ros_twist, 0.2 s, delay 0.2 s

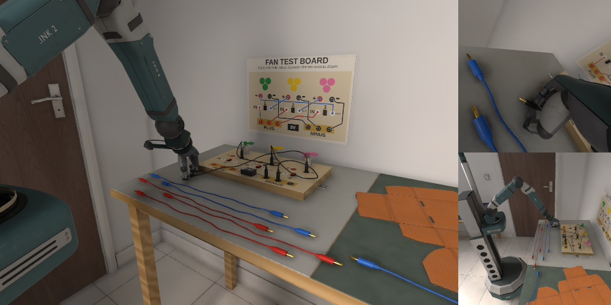R 650 -19 0, 0 -4 -100, 100 1 0, 7, tips 17 31 106, 18 62 108, 6 43 74. Base. Camera -124 -415 364, 90 30 -31, 31 -95 -3

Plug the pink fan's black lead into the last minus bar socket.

twist: {linear: {x: 0.000, y: 0.000, z: -0.003}, angular: {x: 0.00, y: 0.00, z: 0.00}}
gripper: {position: 0.006}
thumb: {thumb_x: 0.000, thumb_y: 0.013, thumb_z: 0.000}
index: {index_x: 0.002, index_y: -0.010, index_z: -0.001}
middle: {middle_x: 0.000, middle_y: 0.000, middle_z: 0.000}
cmd_vel: {linear: {x: 0.000, y: 0.000}, angular: {z: 0.00}}
